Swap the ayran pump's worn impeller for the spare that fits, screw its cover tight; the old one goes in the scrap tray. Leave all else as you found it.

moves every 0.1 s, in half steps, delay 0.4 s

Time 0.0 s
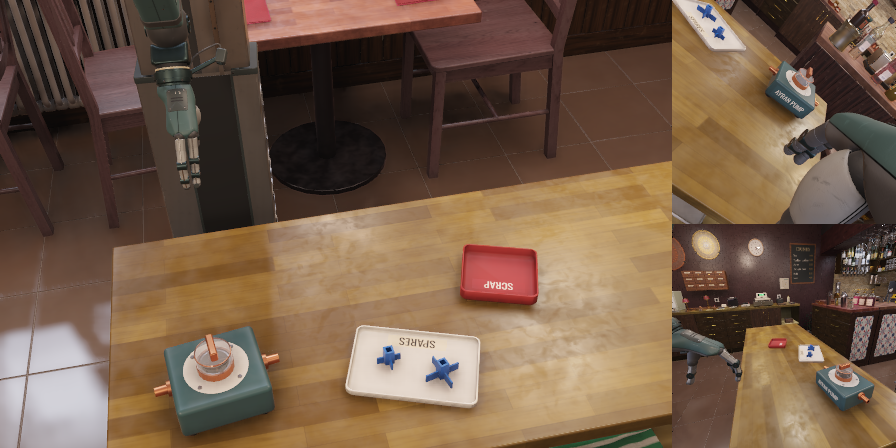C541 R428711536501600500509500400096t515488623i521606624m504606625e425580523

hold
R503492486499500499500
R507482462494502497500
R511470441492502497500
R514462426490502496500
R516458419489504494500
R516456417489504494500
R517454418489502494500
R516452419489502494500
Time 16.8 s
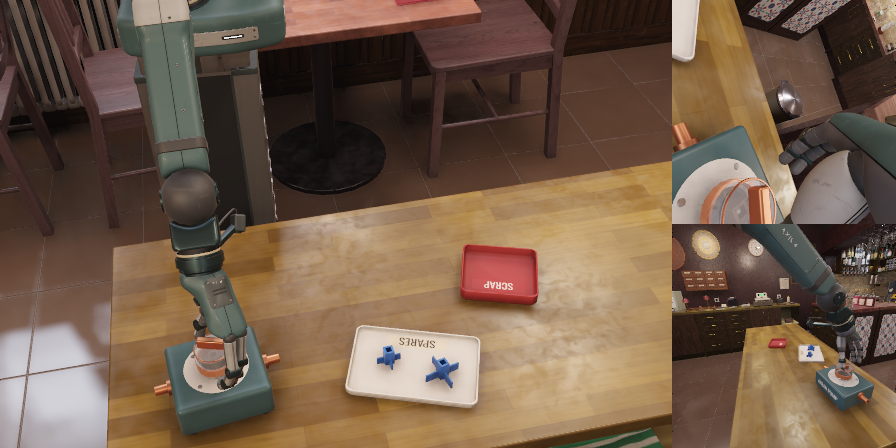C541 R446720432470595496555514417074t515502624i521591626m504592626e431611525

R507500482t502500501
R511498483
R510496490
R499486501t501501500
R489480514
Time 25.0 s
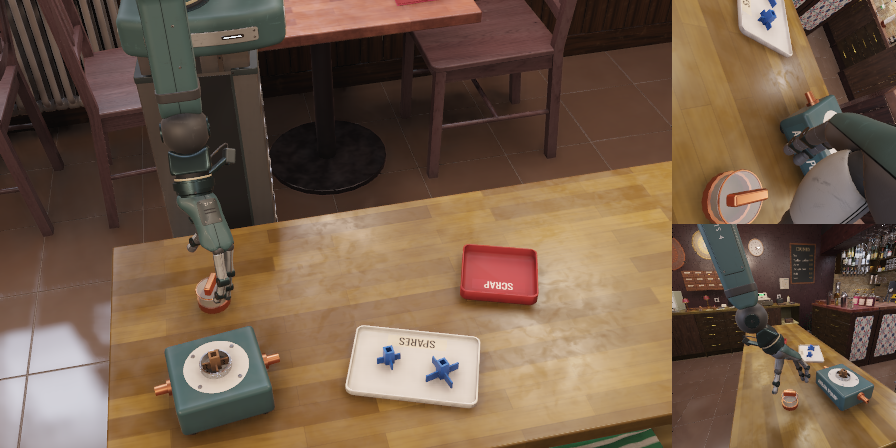C541 R437722483472596498552514416096t515488623i522606624m504606625e428587538

R500492494
hold
hold
hold
hold
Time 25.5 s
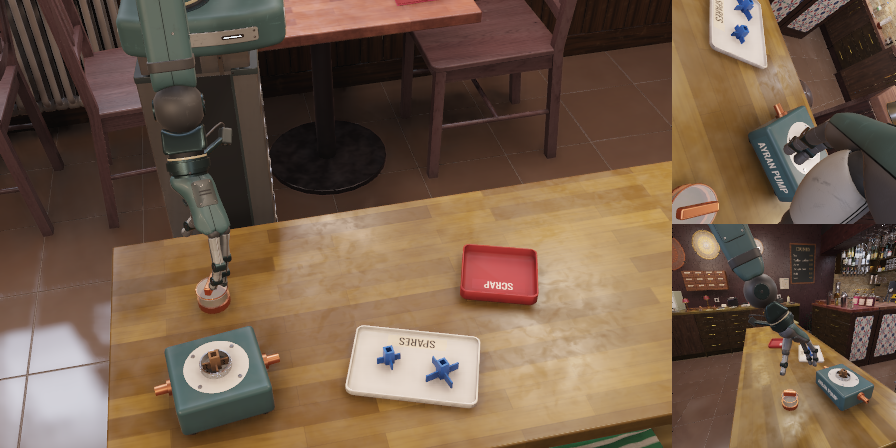C541 R438714479472596499552514416096t515488623i522606624m504606625e427581543

hold
Ri498500500m500490500
Ri496500500m500466493
Ri495500500m501445471
Ri495500500m502450457
Rm502471461
Ri499500500
Rm500497492
Rm500500494
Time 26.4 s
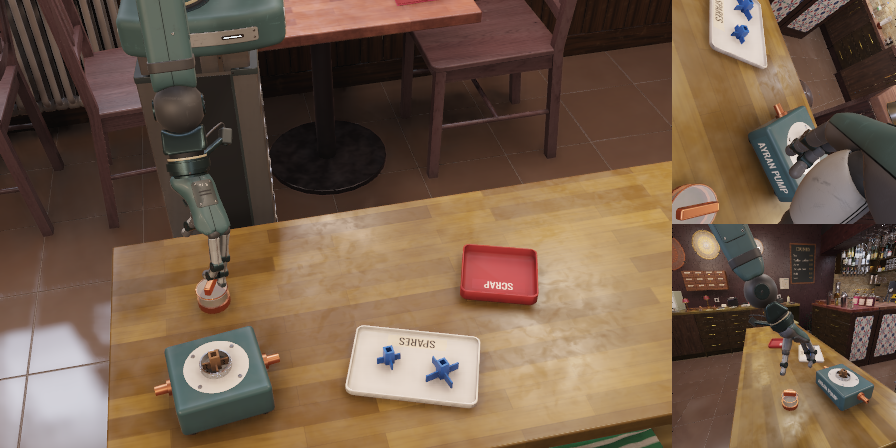C541 R438714479472596499552514416080t515488623i517606624m504561609e428581543

R500500494500502500500t500513502i500492502
R501500479500504497500t500516502i500488502
R502500459497508494500t500514501i500488501
R503500438496512493500t500509500i500488500
R504500422496516490500t500509500i500489500
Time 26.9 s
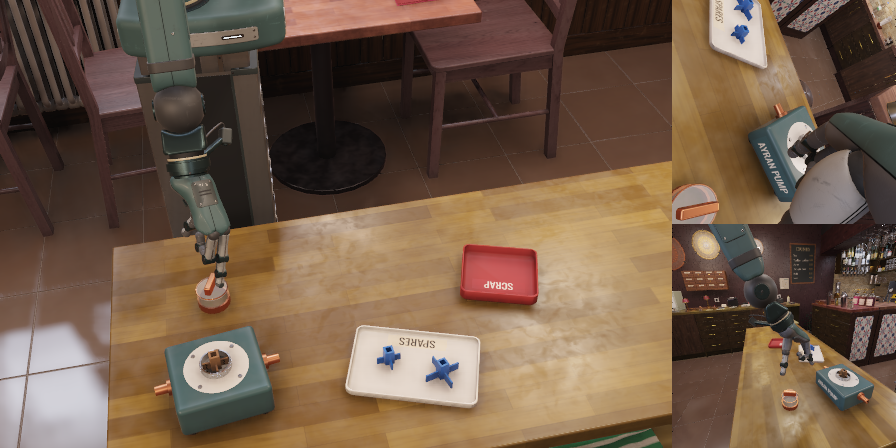C541 R438714479472596499552514416072t515488623i515606624m506543576e427581543

R504500417496516490500t500511500i500488500
R504498417496516490500t500510500i500488500
R504498417494516489500t500509500i500496500
R506500418493516490500t500501500i500495500
R504504419493514490500t500502500
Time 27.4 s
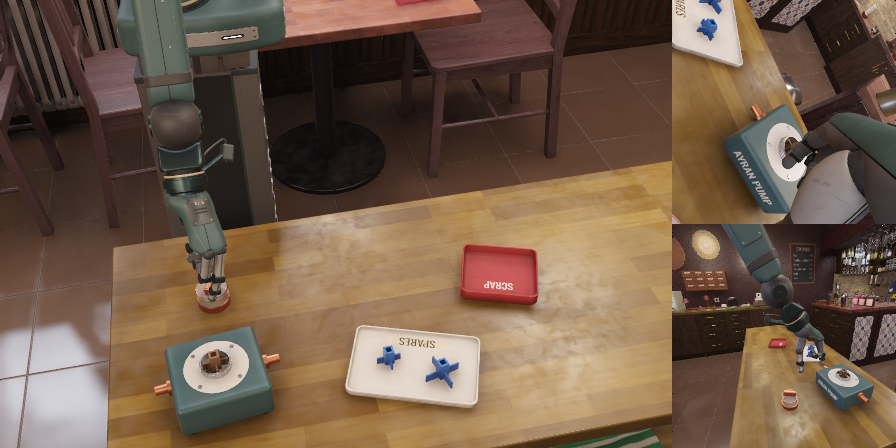C541 R439714462479598499542509410039t515510625i515584626m506544574e427588537

R504510431494512492500t500499500i500498500
R503520458497508494500t500505499i500494499m500500499
R500526483497504497500t500502499i500498499m501500500
R500516494i499500500
R500506500m500500501
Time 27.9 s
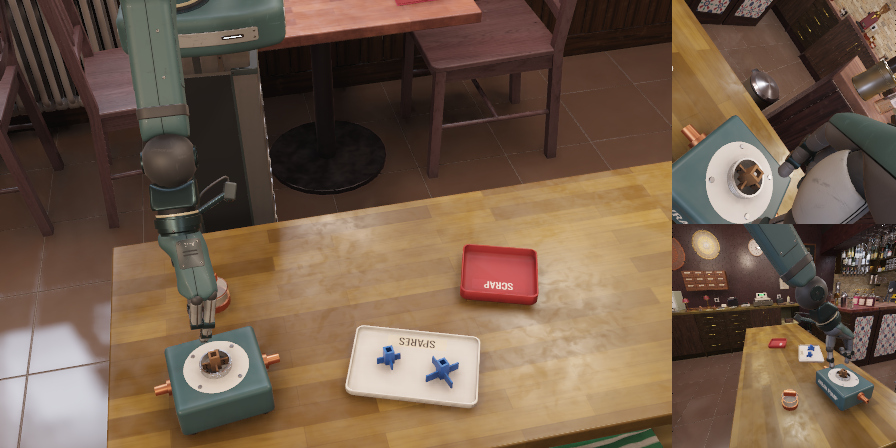C541 R441715442487599498531502405029t515516625i516576626m506544574e427600529

hold
hold
R513510504500498500500t500504500i500495500
R523524509
R520532506501498499500t500504500i500494500
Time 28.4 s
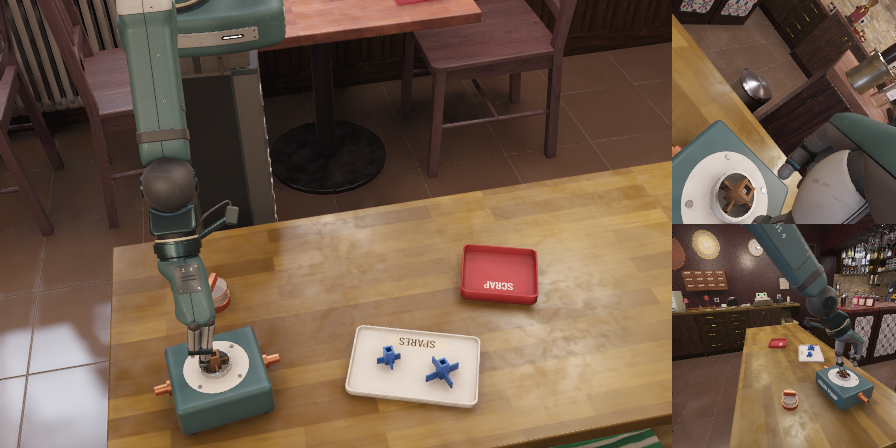C541 R441719438489599497528500404026t515518624i515575625m506544574e427603527

R511530503t500503500i500494500
R504518501t500503500i500494500
Rt500503500i500494500
Rt500503500i501494500
R499502501t500503500i501494500
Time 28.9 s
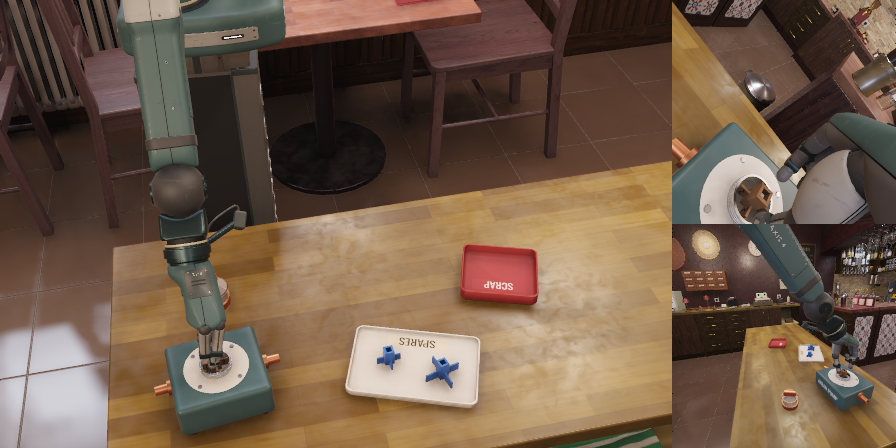C541 R445725439490599497529500404019t515522624i515570626m506544575e429607526

R499504501t500503500i501494500
R500506500t500498500i500494500
Rt500502500i500496499
Rt501511497i502488495m500500498
Rt502523493i504478490m500500497
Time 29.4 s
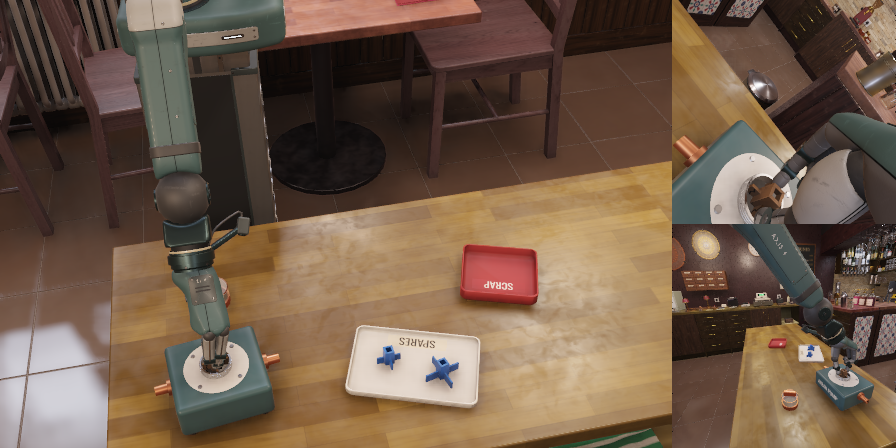C541 R445726439490599497529500404012t515526624i516562626m506544575e429608526

Rt503529489i506471485
Rt502525490m500500497
Rt503525490i506471486m500500497
R499498504m500500497
R499486504i506471485m500500497
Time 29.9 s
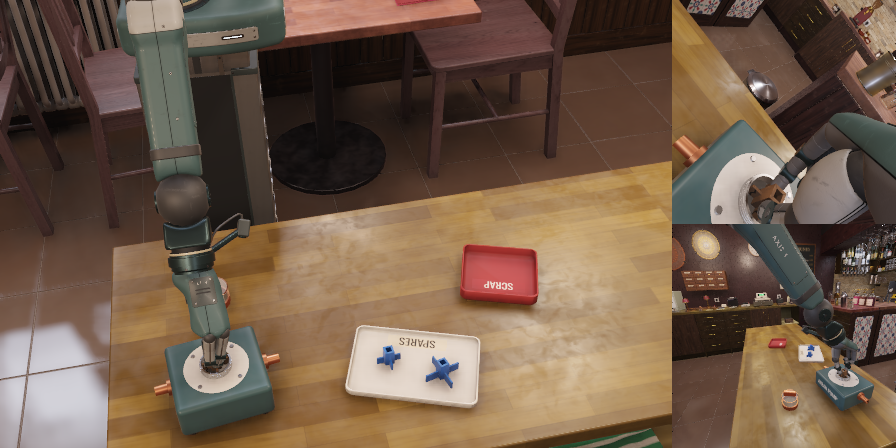C541 R445726439490599497529500404002t516533623i516557624m506544572e429608526

R500474503m500500497
R500462500
R500458500t502526489m500500497
R500454500
R499460501
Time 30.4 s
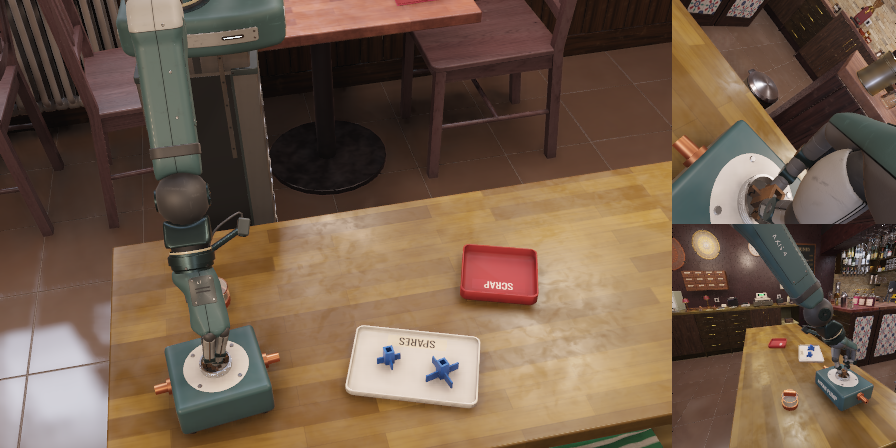C541 R445725439490599497529501404002t516533623i516556625m506544568e429607526

R499482501m500500497
R499502499
hold
hold
R514500509500496500500
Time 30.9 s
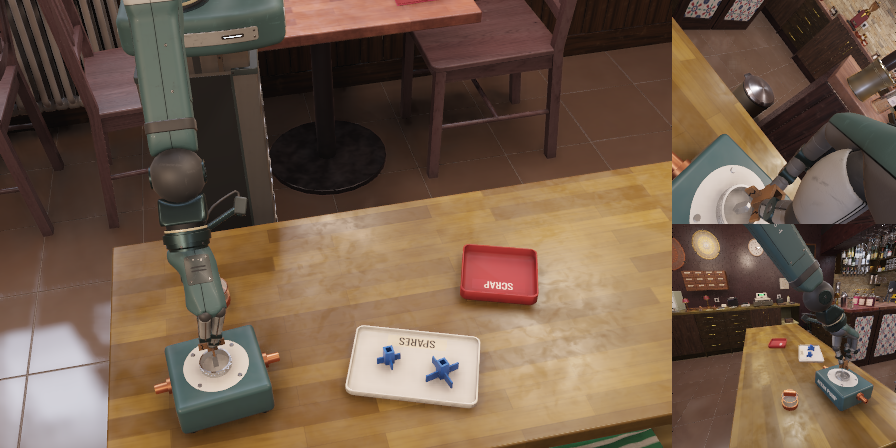C541 R445715439490599497529500404002t516533623i516556625m506544564e429601529

R532502516500494500500
R557504528500490500500
R578506538500486500500
R590506545500482500500
R596506548500482500500
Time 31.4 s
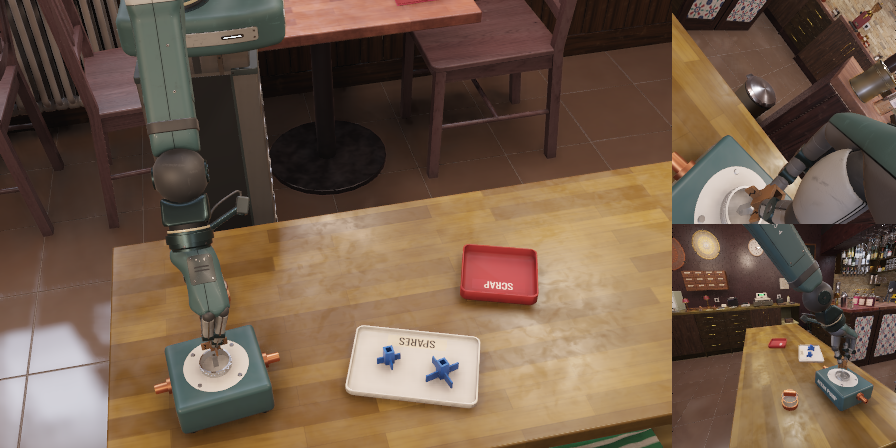C541 R448716441490599497532500405002t516533623i516556625m506544563e430601529

R600506550500482500500
R602506548500480500500
R603506550500480500500
R602506551500480500500
R602506551500480500500
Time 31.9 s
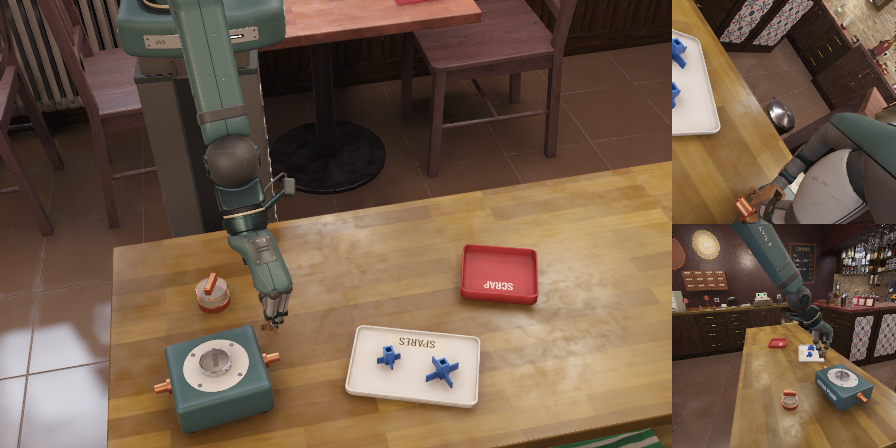C541 R472718452490599495546500411002t516533623i516556625m506544563e441599533

R602506551501482499500
R603506550501482499500
R602506548500480500500
R600506550500480500500
R600508553500482500500
